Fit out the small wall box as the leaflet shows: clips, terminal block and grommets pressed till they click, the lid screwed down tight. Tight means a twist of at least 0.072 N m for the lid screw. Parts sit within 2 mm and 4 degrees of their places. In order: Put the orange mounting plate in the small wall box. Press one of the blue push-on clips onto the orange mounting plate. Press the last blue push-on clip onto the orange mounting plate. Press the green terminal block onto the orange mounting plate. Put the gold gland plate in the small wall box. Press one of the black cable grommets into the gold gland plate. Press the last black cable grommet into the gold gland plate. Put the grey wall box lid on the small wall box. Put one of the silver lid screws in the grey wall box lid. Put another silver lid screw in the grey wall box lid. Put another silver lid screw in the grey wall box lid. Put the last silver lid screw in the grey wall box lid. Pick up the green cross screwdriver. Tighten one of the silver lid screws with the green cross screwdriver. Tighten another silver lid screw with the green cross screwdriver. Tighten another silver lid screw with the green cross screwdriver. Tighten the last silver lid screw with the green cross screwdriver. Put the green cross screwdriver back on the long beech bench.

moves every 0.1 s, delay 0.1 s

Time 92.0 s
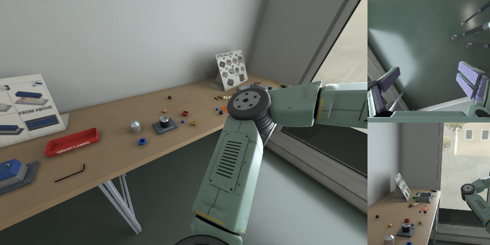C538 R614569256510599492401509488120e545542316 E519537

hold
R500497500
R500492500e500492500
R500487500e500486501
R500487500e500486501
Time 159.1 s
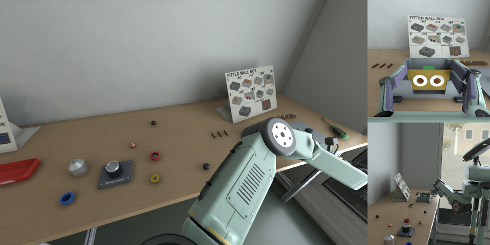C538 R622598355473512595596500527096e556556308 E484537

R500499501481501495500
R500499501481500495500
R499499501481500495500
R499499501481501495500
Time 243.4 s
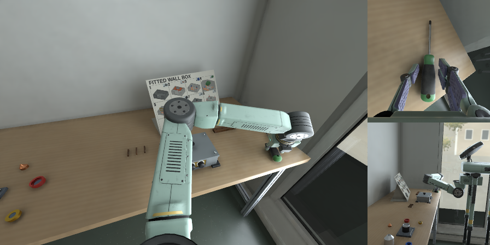C538 R609612350531585543595476479046e499555330 E484537

R500500498517496496500
R500501498517496496500
R500501498517496496500
R500501498516496496500
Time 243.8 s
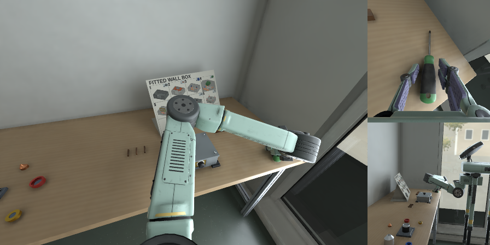C538 R609613349533569564595476478046e502552329 E484537

R500502498516495497500
R500502497517495497500
R500502496517496496500
R499502495517496496500
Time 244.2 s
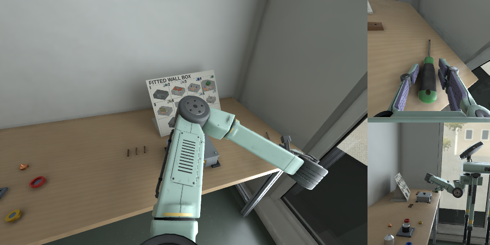C538 R608613348531550581595476479046e510553329 E484537

R499502495516495496500e527506496
R500502495516495496500
R500502495517496497500e531505493
R499503495517496497500e534502490
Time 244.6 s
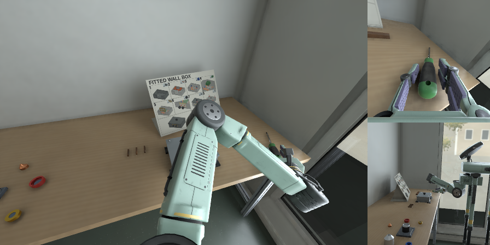C537 R608614346528526592594475478046e520556327 E484537

R499501496513496497500e528500490
hold
R500500500
hold
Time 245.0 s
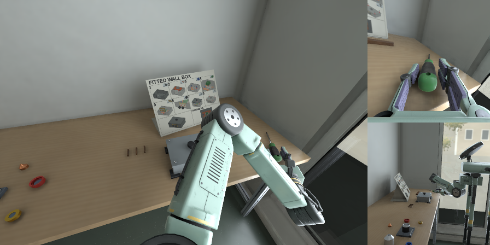C538 R608614344524508597594475478046e531556324 E484537

hold
hold
R500500500500500500460
R500500500500500500460
R500500500500500500460
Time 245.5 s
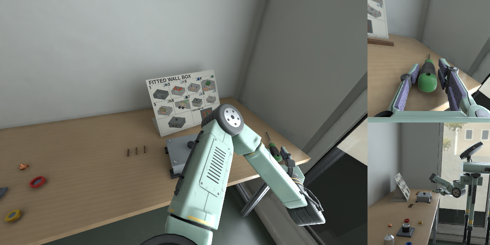C538 R608614344524508597595475479043e531557324 E484537

R500500500500500500460
hold
hold
hold
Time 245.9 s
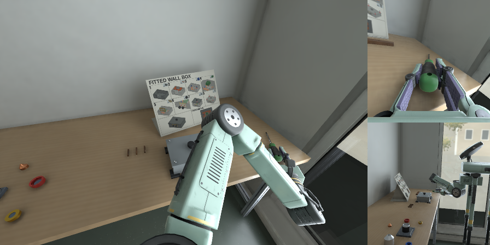C538 R608614344524508597595475479031e531557324 E484537

hold
R500493500498500500500
R499479500494500500500
R493468501489500499500
